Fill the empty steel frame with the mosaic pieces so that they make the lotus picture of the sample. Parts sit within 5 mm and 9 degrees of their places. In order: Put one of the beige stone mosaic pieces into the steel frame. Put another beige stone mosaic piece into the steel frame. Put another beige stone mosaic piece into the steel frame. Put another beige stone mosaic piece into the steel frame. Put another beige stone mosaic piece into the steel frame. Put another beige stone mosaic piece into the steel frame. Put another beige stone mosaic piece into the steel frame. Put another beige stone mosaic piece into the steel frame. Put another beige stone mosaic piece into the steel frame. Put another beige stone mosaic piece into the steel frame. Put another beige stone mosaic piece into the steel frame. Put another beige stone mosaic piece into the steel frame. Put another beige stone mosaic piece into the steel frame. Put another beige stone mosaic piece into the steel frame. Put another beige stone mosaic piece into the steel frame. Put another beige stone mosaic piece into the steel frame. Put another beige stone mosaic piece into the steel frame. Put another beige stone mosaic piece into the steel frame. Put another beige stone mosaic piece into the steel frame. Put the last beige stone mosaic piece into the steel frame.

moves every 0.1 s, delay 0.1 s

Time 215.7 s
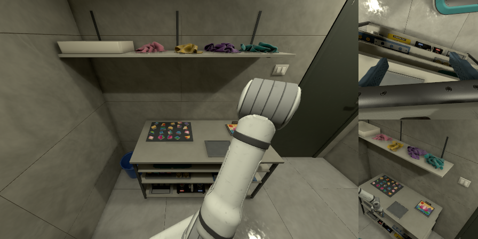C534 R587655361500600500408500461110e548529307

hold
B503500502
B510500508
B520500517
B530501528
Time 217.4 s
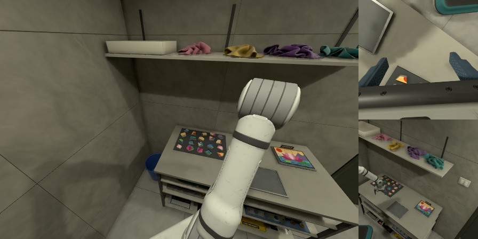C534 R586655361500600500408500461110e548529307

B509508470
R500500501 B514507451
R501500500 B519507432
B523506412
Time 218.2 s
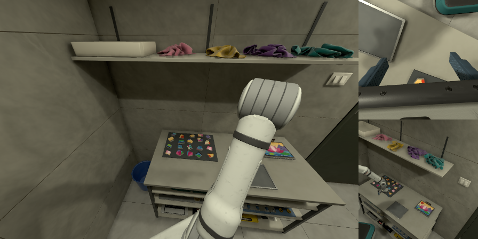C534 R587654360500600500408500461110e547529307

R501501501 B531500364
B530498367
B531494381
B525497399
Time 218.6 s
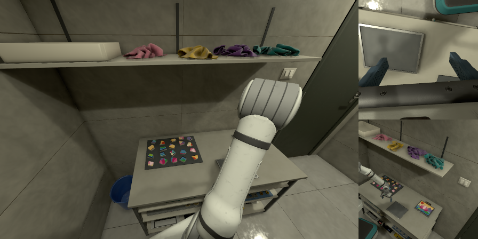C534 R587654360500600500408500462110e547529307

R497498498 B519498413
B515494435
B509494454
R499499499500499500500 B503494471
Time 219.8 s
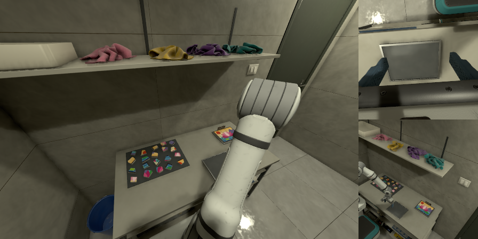C534 R587655361500600500408500461110e548529307

R502498505 B500500500
R505495512501501500500
R512490528503503501500
R519486543504504502500
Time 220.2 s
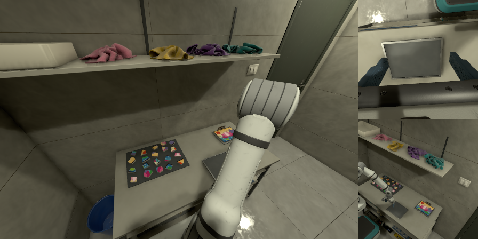C534 R588653364500600501407500462110e548530308

R524488555505505502500
R526493560506505502500
R527496562507506502500
R528498562507506502500
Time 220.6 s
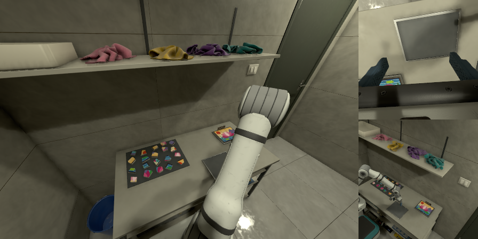C534 R599649388497600508405500469110e554537318

R528500562507505502500
R527500563507505501500
R527499563507506501500
R527499562507506501500
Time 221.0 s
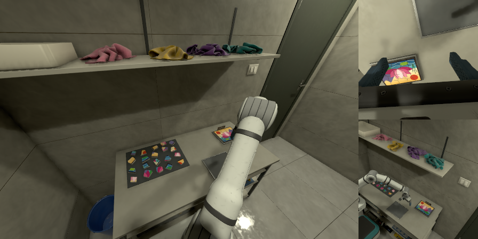C534 R610649414495598518403500477110e563551332

R526500558506505501500
R523500551506505500500
R516500535
R509499519503502500500
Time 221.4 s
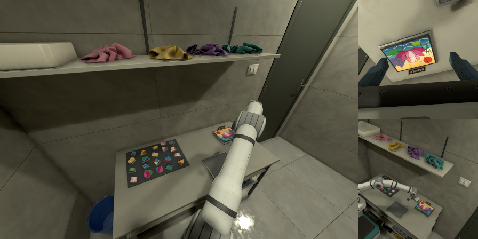C534 R621649437496597526401500484110e571572345

R504499507
hold
R500500500
hold
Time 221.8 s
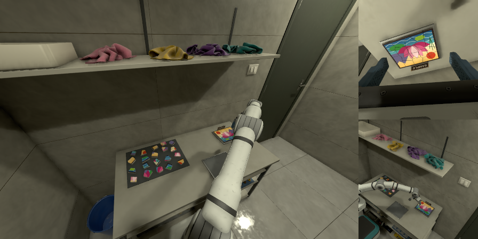C534 R622649440496596527401500485110e573578348

R499500500500500500460
R495501499500500500460
R488503498499500500460
R471507497499500500460
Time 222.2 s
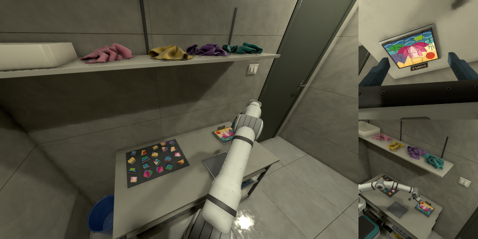C534 R621649440496596527401500485100e572577348

R454512496498500499463
R441514494498500499500
R436514493497500500500
R435515493497500500500
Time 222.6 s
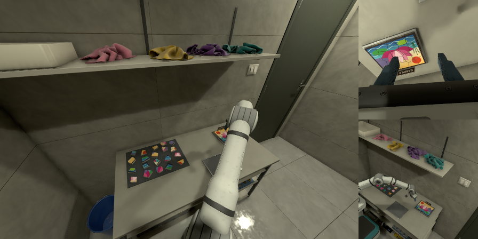C534 R600654438497597525401500485064e563566346

R434515493497500500500
R434515493497500500500
R435515493497500500500
R435515493497500500500
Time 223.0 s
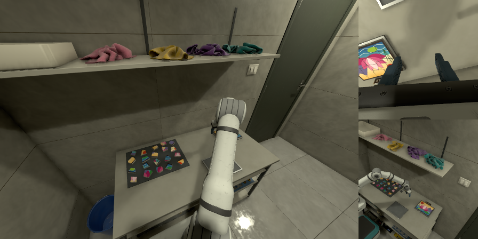C534 R572661435497598521401500486059e549557346

R434515493497500500500
R434514493
R434515493498500500500
R435515493497500500500
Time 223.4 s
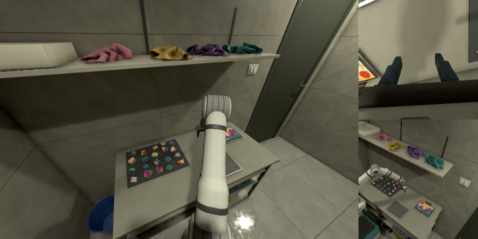C534 R544667432498598517401500486059e535554347

R435515493497499500500
R435515493497499500500
R434515493497500500500
R434515493497500500500
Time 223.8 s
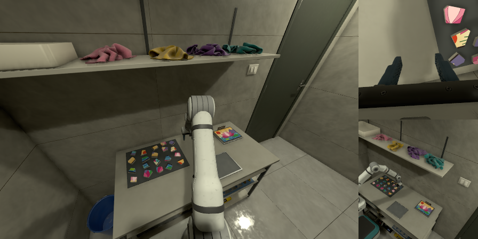C534 R516674429498599513401500485059e521555349

R435515493497500500500
R435515493
R434514493498500500500
R434514493497500500500
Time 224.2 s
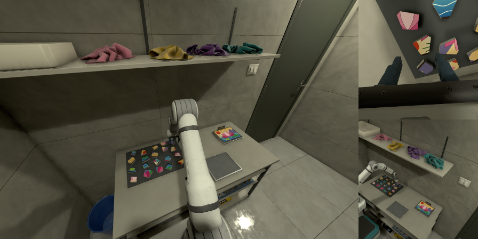C534 R488680426499600509401500485059e506560351

R435515493497500500500
R435515493497500500500
R434514493
R434514493498500501500
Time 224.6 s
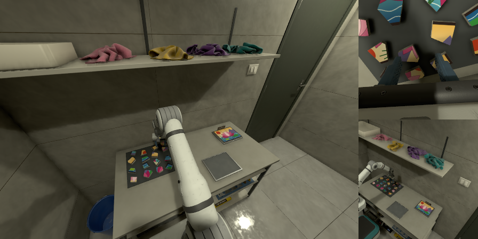C534 R460687423500600505401501485059e490569353

R436515492497500500500
R440514493497500500500
R446513494
R464509496499500501500
